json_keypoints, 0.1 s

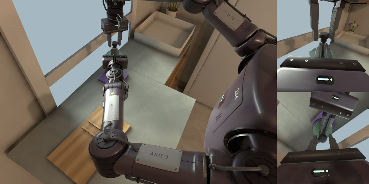R 647 -198 245, 0 0 -100, 58 82 0, 38. L 644 -195 206, 55 -83 -9, -83 -56 0, 7. Base. Camera 269 407 757, 21 -60 -77, -88 -46 12
{"right": {"points": [646.8, -198.0, 365.0, 630.6, -221.5, 245.0, 663.8, -174.4, 245.1]}, "left": {"points": [577.8, -96.2, 216.5, 633.2, -202.9, 205.6, 655.5, -187.9, 205.5]}, "base": [0.0, 0.0, 0.000]}

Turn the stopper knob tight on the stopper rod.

{"right": {"points": [646.4, -198.2, 365.6, 639.5, -225.8, 245.5, 653.7, -169.9, 245.7]}, "left": {"points": [577.4, -96.1, 216.3, 635.8, -200.8, 205.5, 652.4, -189.7, 205.4]}}
